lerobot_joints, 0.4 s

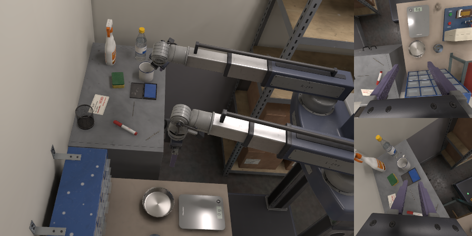R joints 8 132 132 -33 -86 -62, 706 -389 1208, -1 -54 -84, -82 49 -30, 28. L joints -12 98 98 0 -90 12, 634 47 1170, 0 0 -100, 0 100 0, 80. Torso joints 919. Camera 756 697 2229, -10 -61 -78, -99 0 13
{"right_j1.pos": 7.7, "right_j2.pos": 131.8, "right_j3.pos": 131.8, "right_j4.pos": -32.9, "right_j5.pos": -86.4, "right_j6.pos": -61.6, "right_grip.pos": 36, "left_j1.pos": -11.9, "left_j2.pos": 98.0, "left_j3.pos": 98.1, "left_j4.pos": -0.1, "left_j5.pos": -90.0, "left_j6.pos": 11.9, "left_grip.pos": 100, "t1.pos": 919.0}

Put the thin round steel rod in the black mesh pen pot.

{"right_j1.pos": 0.0, "right_j2.pos": 168.0, "right_j3.pos": 168.0, "right_j4.pos": -49.0, "right_j5.pos": -90.6, "right_j6.pos": -81.5, "right_grip.pos": 36, "left_j1.pos": -11.9, "left_j2.pos": 98.0, "left_j3.pos": 98.0, "left_j4.pos": 0.0, "left_j5.pos": -90.0, "left_j6.pos": 11.9, "left_grip.pos": 100, "t1.pos": 919.0}
